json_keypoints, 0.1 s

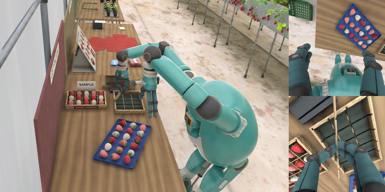R 412 -485 84, -4 2 -100, -80 60 5, 0, tips 0 -7 145, 12 8 146, -12 8 146. L 484 140 355, 0 0 -100, 0 -100 0, 126, tips 0 75 145, 12 -74 147, -12 -74 147. Camera 905 1157 1027, -32 -81 -50, -94 32 8
{"right": {"points": [416.7, -487.9, 204.3, 419.8, -491.3, 84.0, 403.8, -479.4, 84.9], "thumb": [0.0, -6.8, 144.8], "index": [11.5, 7.8, 146.3], "middle": [-11.5, 7.8, 146.4]}, "left": {"points": [483.3, 139.5, 474.6, 483.7, 66.5, 354.7, 483.6, 212.6, 354.6], "thumb": [0.0, 75.1, 145.4], "index": [11.5, -74.0, 146.6], "middle": [-11.5, -74.0, 146.6]}}

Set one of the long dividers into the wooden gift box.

{"right": {"points": [424.3, -457.9, 204.8, 426.9, -458.7, 84.4, 408.1, -452.0, 85.6], "thumb": [0.0, 7.2, 137.2], "index": [11.5, -3.4, 141.3], "middle": [-11.5, -3.3, 141.3]}, "left": {"points": [483.5, 139.7, 474.6, 484.0, 66.6, 354.6, 483.6, 212.7, 354.5]}}
